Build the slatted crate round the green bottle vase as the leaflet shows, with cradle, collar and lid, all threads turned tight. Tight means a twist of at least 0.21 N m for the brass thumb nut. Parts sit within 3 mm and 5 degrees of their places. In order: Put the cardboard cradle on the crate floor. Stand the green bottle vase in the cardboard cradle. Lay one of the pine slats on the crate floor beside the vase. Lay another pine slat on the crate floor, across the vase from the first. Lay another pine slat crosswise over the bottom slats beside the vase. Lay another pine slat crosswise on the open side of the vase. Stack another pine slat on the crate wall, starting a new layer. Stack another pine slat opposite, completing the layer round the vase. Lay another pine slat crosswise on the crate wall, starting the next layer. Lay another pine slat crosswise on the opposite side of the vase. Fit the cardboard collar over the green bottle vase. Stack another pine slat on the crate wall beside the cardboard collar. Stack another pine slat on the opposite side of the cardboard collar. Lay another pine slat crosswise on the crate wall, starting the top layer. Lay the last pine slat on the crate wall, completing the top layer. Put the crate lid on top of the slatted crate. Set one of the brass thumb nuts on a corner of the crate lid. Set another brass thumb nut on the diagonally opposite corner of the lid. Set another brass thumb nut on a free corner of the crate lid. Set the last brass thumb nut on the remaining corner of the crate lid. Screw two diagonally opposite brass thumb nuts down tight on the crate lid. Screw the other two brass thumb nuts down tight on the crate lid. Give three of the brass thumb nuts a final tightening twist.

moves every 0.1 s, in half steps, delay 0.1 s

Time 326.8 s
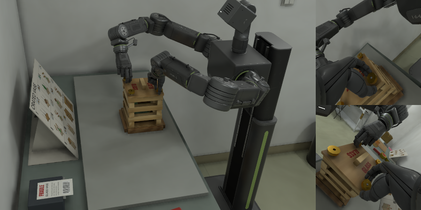C532 R477685597500600500534500406032t512517605i520561605m505562605r492534555l482532550e509648678 L512685575500600501520500402032t512483604i520438606m506438605r491465554l482467549e562640494

L509500503498496501500l500500501
Rm501501500 L509498503498488501500r500501501
L507494503498476501500
L504490499500444500500
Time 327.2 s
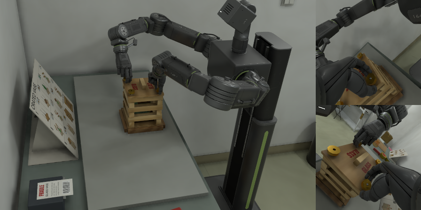C532 R476685597500600500534500406032t512517605i520561605m506562605r492534555l482532550e509648678 L513685575500600500525500403032t512483604i520438606m506438605r492466555l482467550e563639494

L503490501500406500500e549416515
L504490499500376500500e559378540
Rm499500500 L506492501501360502500e557358572
L506494501501354502500e542360600
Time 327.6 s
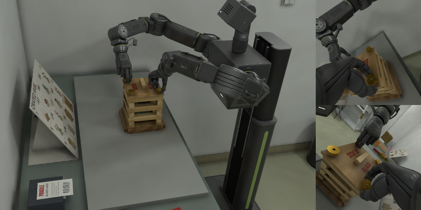C532 R477685597500600500534500406032t512517605i520561605m506562605r492534555l482532550e509648678 L513684575501600499573498431032t512483604i520438606m506438605r492466555l482467550e570623498

L503496501501352504500e519382616
L502500499501350504500e493414621
L499502498499352506500
L499506498499386506500
